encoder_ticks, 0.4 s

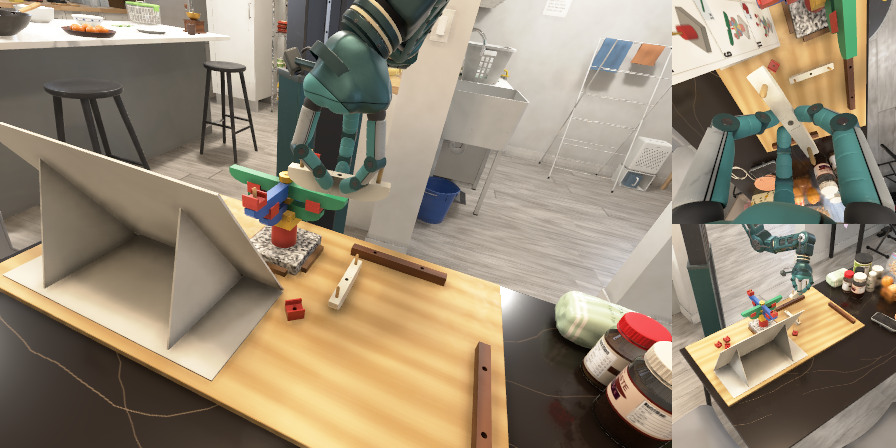R joints 40 25 91 -37 -98 -123, 380 -335 268, -2 2 -100, 32 95 2, 17, tips 0 -14 149, 19 11 152, -12 7 149. Torso joints 831. Base. Camera 670 -584 444, -63 56 -54, 60 79 12
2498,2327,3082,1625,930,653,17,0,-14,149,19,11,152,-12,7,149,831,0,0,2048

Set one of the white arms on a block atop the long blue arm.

2494,2331,3073,1624,932,657,2,0,-9,146,3,2,144,-3,2,144,831,-60,5,1935
